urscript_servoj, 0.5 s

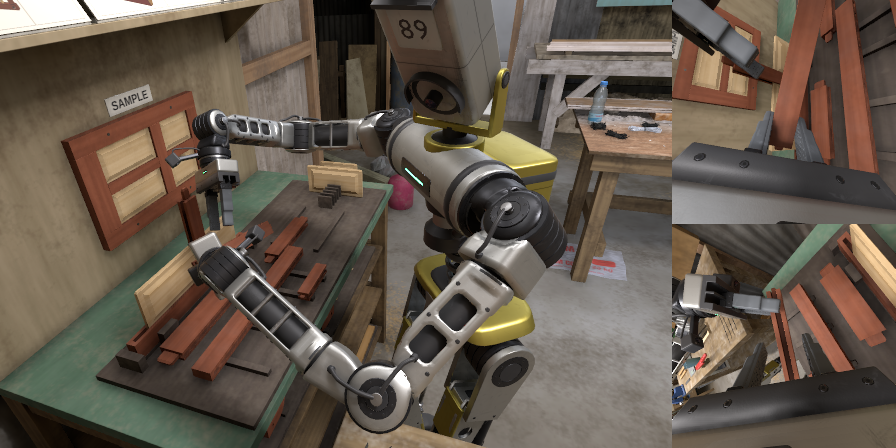R joints 70 53 -53 99 -75 83 16, 467 -163 1106, 8 61 -79, 50 -71 -50, 50. L joints 52 16 -49 91 -103 57 -106, 502 -95 1060, 19 -86 -47, -29 41 -87, 29. Torso joints 467. Base. Camera 423 644 1548, -21 -83 -51, -96 27 -5
servoj([1.2169, 0.9190, -0.9185, 1.7335, -1.3092, 1.4518, 0.2752]) # right
rq_move(140) # right
servoj([0.9147, 0.2793, -0.8578, 1.5884, -1.8007, 0.9894, -1.8500]) # left
rq_move(187) # left
set_torso([0.467])
set_base([0.000, 0.000, 0.0000])

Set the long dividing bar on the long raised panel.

servoj([1.1697, 0.8761, -0.9559, 1.7585, -1.3745, 1.3794, 0.3015]) # right
servoj([0.9148, 0.2795, -0.8578, 1.5886, -1.8003, 0.9897, -1.8489]) # left
rq_move(210) # left
set_base([0.000, 0.000, 0.0002])
